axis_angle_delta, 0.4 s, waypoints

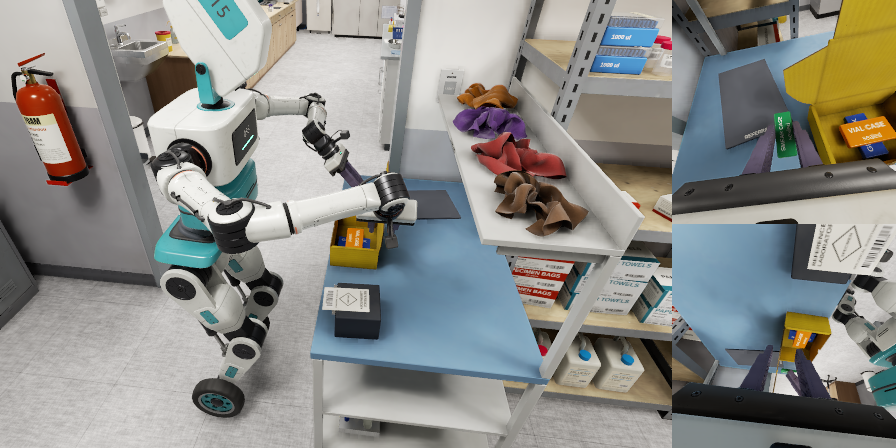R 550 -195 1025, -1 62 -78, -100 -2 0, 41. L 485 157 925, 67 -4 -74, -6 -100 0, 33. Base. Camera 521 -1021 1621, -9 81 -58, 99 12 2

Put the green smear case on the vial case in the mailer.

right position: 0.0 0.0 0.0
left position: -1.7 -14.5 0.5; rotation: -0.10 0.13 0.99 3.3; gripper: 3.0
base: 0.0 0.0 0.0
